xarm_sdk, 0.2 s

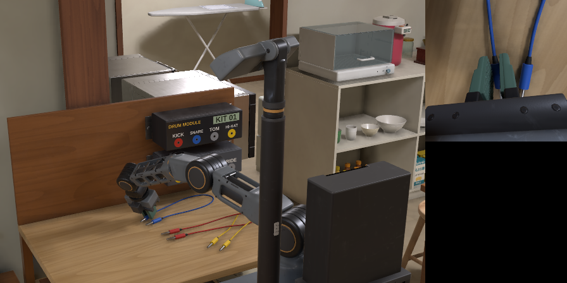R 702 126 24, 27 -45 -85, -86 -52 0, 13. Base. Camera -1197 964 987, 82 -47 -33, -49 -87 0
arm.set_servo_cartesian([702.5, 126.3, 24.3, 179.7, -31.4, -58.7])
arm.set_gripper_position(114)
base.move(0.0, 0.0, 0.0)

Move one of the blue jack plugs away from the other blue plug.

arm.set_servo_cartesian([672.0, 146.9, 45.2, 180.0, -31.8, -67.4])
arm.set_gripper_position(0)
